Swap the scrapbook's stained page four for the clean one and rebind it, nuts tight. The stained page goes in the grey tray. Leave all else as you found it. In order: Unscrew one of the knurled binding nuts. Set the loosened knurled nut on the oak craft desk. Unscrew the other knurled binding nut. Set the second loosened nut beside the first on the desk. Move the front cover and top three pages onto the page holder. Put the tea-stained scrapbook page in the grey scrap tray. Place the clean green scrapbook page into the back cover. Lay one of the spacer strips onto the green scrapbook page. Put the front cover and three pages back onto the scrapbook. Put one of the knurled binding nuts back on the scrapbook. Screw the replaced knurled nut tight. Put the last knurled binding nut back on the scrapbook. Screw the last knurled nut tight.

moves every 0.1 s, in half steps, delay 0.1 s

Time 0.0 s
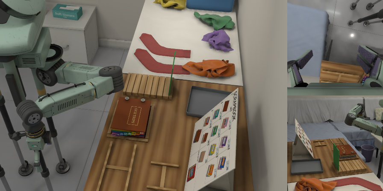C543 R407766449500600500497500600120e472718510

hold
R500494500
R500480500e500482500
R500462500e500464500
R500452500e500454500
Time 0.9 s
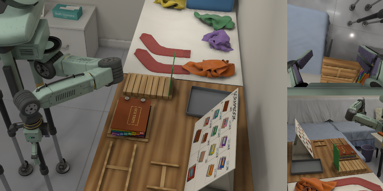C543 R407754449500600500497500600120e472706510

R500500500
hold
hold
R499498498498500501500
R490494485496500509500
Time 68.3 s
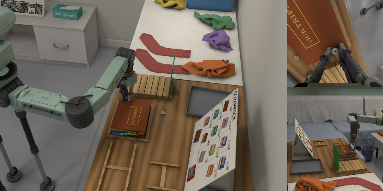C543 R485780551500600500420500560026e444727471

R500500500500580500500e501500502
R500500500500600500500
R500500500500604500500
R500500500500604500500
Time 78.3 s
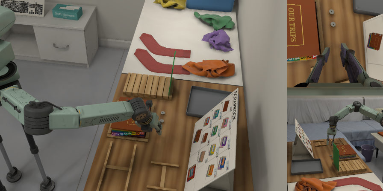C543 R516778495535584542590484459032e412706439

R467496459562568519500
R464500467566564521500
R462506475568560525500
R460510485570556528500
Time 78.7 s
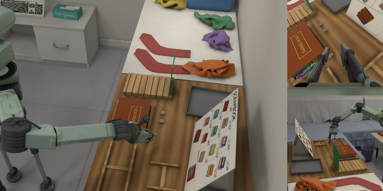C543 R508778488547566558559525423032e395714428

R458514493573552534500
R457516500574548535500
R456518503576544536500
R457516505575538539500
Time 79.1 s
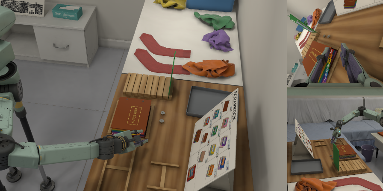C543 R499781487557545569518575436032e380729421

R463516506572532541500
R470514507563524537500
R475512504551518532500
R486504503527508517500
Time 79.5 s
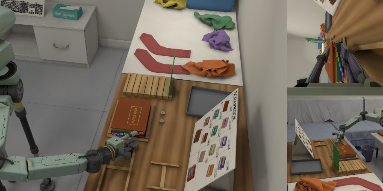C543 R492784488561527574486596476032e371742420

R494502501510502506500
hold
hold
hold
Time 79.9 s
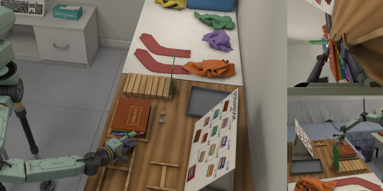C543 R491784488562526575483597481032e370743420

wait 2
R512502514
R523506526
R526510531497498499500
R520506525499500498500
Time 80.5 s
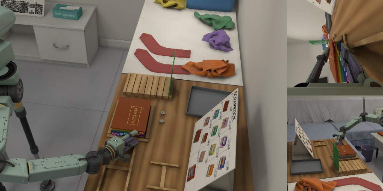C543 R495785492561526575484597480032e375744421

R510492515502500492500
R503476505504500486500
R499466503507498483500
R495466507507498483500
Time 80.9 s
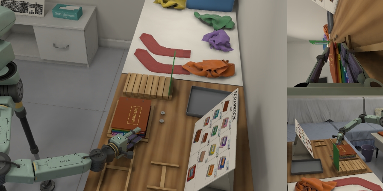C543 R497783495562521575490598481033e374750422

R485480519505500488500
R474494532503500494500
R455500531
R441500521
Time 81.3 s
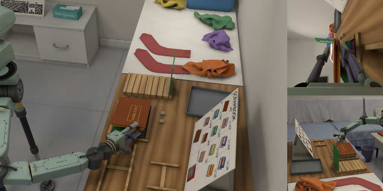C543 R493779498564514576498599484033e369754422

R432500521
R436500516
R454502525
R475504534
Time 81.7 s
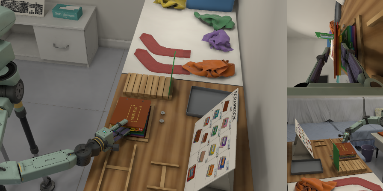C543 R480779503564514576498599484033e358754422

R492506540
R502506538500498500467
R504504525
hold
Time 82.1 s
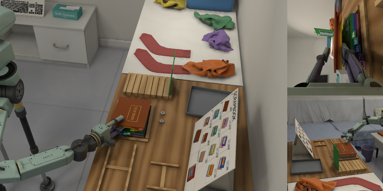C543 R478781510563514576498599484029e361755422

hold
hold
R500498500500500500500
hold
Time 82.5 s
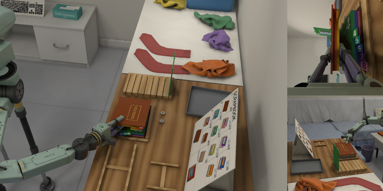C543 R479781511563514576497599484018e362755422

hold
hold
hold
hold
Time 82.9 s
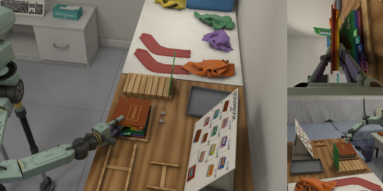C543 R479781511563514576497599484018e362754422

R501500497503500501500
R503498496506498499500
R502490495508498498500
R499480498508500498500
R499468498
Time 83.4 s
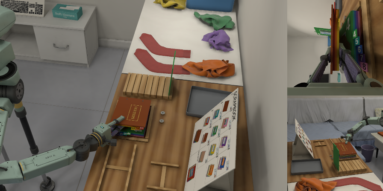C543 R479780510562512578497599487018e361756422

R499464498505500497500
R499478498512500496500
R499500498519500497500e485554515
R501512497520500496500
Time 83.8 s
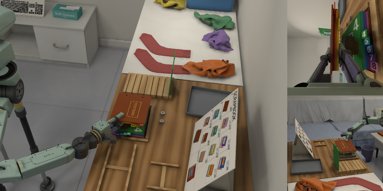C543 R479775510562507578498600493018e360759423

R499512498519500497500
R499508498
hold
hold
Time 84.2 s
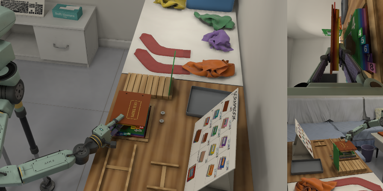C543 R479777509562498578500600502018e358766426

hold
R499498503504500498500
hold
R500498500
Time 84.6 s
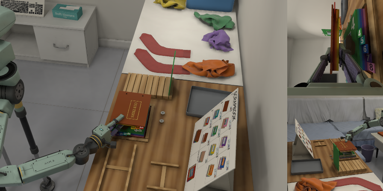C543 R479777510562498578500600503018e358767426

hold
hold
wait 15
R504496525501504497500
R512492552499506498500
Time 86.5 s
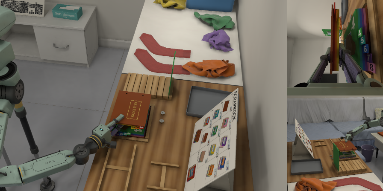C543 R479777510563498578500600503018e359767426

R516490580500508500500
R515490592500510500500
R509490602502512499500
R504490605501514497500
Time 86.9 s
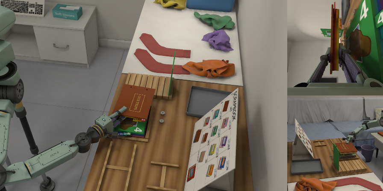C543 R482776526569499573499600501018e370771428

R495494605499516498500
R485496608499516498500
R477498610501516497500
R472498608502518499500
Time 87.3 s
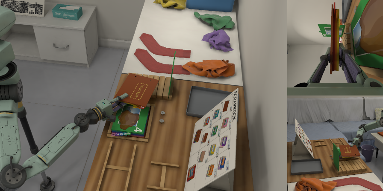C543 R481775548578500563500600500018e384782437

R469500607502520499500
R467502604501518497500
R472512592501516497500
R475524577502514499500
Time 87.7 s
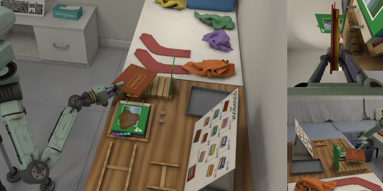C543 R475776570586501551500600500018e395801459

R478538560502510499500
R484546538499506498500
R490544524
R492536515502502499500
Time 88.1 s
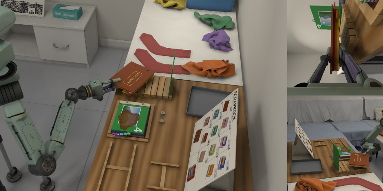C543 R471784581590501544499600499018e392809471

R497526506
R498520501
hold
R500506500
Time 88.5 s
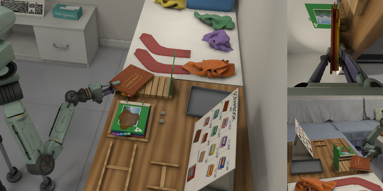C543 R471789583590499544501600500018e390810471

hold
hold
R500502500
hold
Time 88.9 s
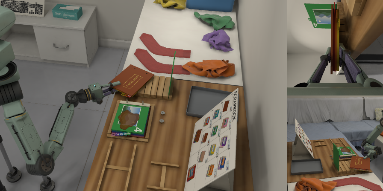C543 R471789583590500544500600500018e391810471

hold
R500502500500500500515
hold
hold
hold
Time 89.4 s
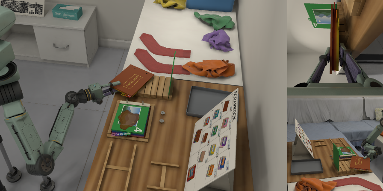C543 R471790583590500544500600500029e390810471

hold
hold
hold
R493500488
R482500471
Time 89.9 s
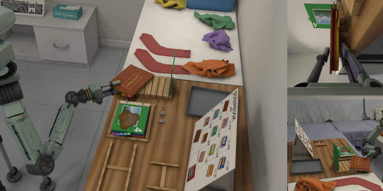C543 R470790582590500544500600500033e390810470

R474498455e482476449
R470498448e476472443
R472498452
R476500459
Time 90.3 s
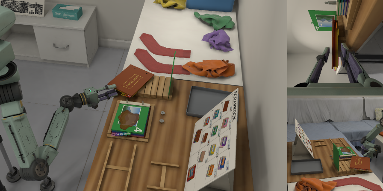C543 R464789572590500544500600500033e386804459

R483500473
hold
hold
hold
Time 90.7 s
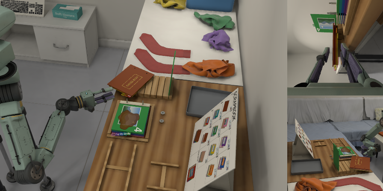C543 R462789569590500544500600500033e384802455

R500500500
R501492497500500500491
R502470487500498500500
R510452476500490500500
R528448464501478497500
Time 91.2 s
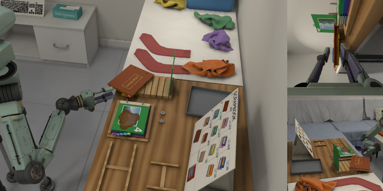C543 R462785567589500545500600500025e386798451

R546450455503468496496
R555456446501462497500
R553464438500464500500
R546476416497474504500
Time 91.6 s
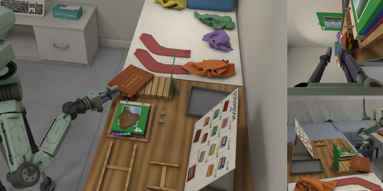C543 R472776557577498564502600501020e386777434

R538488402492484506500
R535494392490488507500
R532498390491490509500
R528504392491492509500
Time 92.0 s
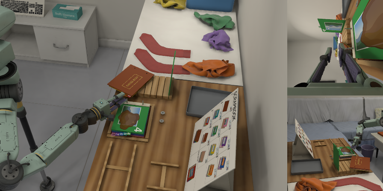C543 R480773537568505573497600496020e376760425

R524508392490494507500
R520512389490496507500
R516516389490496507500
R514518390490496507500
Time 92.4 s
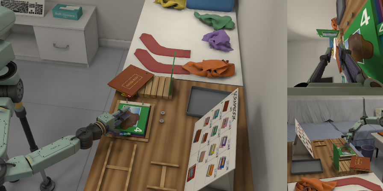C543 R484775513564514575491599489020e367751421

R512522396492498506500
R510528408492498506500
R507536433492498506500
R506544460492500506500
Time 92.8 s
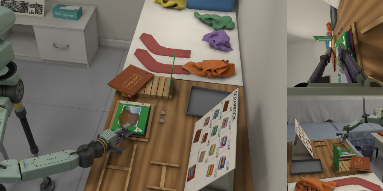C543 R486780493562522576486598483020e364748421

R504542482
R502526495496500502500
hold
hold
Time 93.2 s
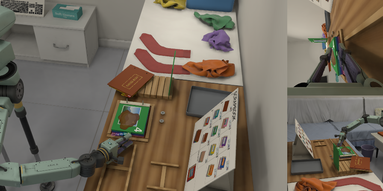C543 R487787489561526575484597480020e364749421

hold
hold
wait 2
R509506516
R516510530
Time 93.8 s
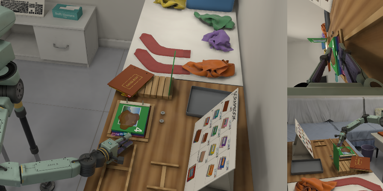C543 R487787489561526575484597480020e365749421

R519512535
R516506525502502499500
R511492517503500494500
R504476507506500486500
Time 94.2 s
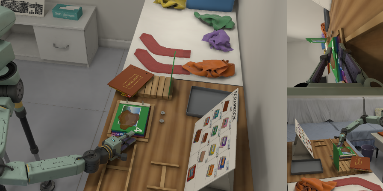C543 R491789495561525575485597480020e370752422

R500466504507498483500
R499468507507494483500
R502482517504482491500
R506496524504470500500
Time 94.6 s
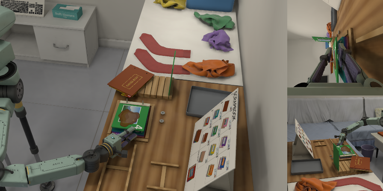C543 R491782497561515578497599484020e369759423

R511502524503464505500
R516504517501462506500
R519502510500462504500
R520500507500462504500
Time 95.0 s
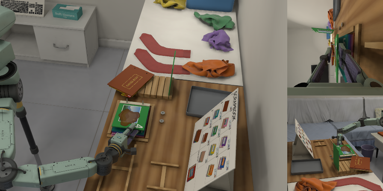C543 R493783501538515591497599485020e385758426

R520502507501464506500
R518502508501468506500
R516502517500476504500
R511502526501486502480
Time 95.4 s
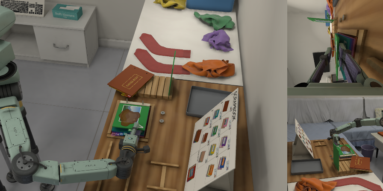C543 R497783502514515598497599485020e402756432

R506504520500494500500
hold
hold
hold
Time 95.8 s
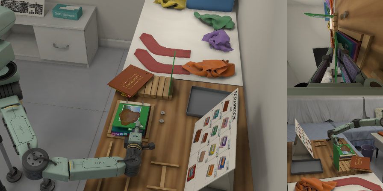C543 R498784506509515598498599485004e405757434

hold
hold
hold
R499498498503500501500
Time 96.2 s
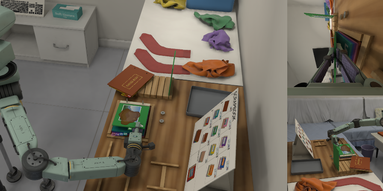C543 R498784506509515598498599485004e405756434

R498498496504500500500
R498494496506500499500
R499490498509500500500
R499480498
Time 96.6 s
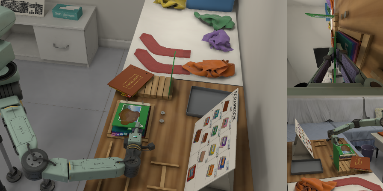C543 R498783505510513599498599488004e404758434

R501470497
R500464500
R500466500e499478494
R500482500
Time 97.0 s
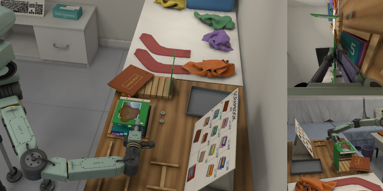C543 R498777505509511599498599489004e404755433

hold
R500500500
hold
R500498496
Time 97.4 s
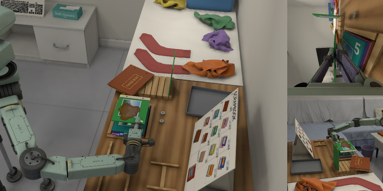C543 R498775505509511599498599490004e404754432

R496498475
R491494453
R487492430497500499500
R484490415496500500500
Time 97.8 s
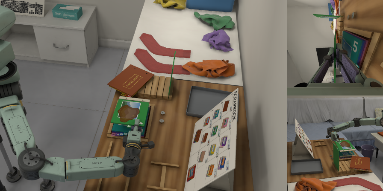C543 R497774498510511599498599489004e401753431

R482490407496500500500
R481490406496500500500
R482490407494500501500e493476490
R484492407494500501500e494474494
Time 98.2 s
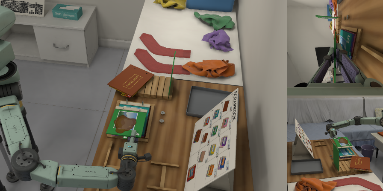C543 R493773479510515598498599485004e398749428

R483492409491500500500e502472495
R483496414489500501500
R483496414488500502500
R483498414488500502500
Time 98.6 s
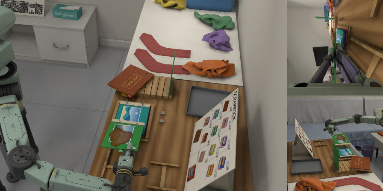C543 R489771460510522597497598478004e398744428

R485500417486498503500
R486502419481500503500
R486502423481500503500
R486502432481500503500
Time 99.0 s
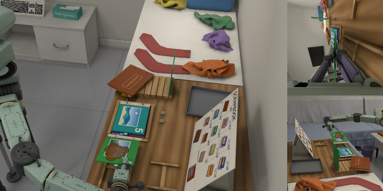C543 R486771442510533594495594467004e402740429

R491502453483498502500
R495496473483498502500
R500490496480500504500
R503484510475500504500
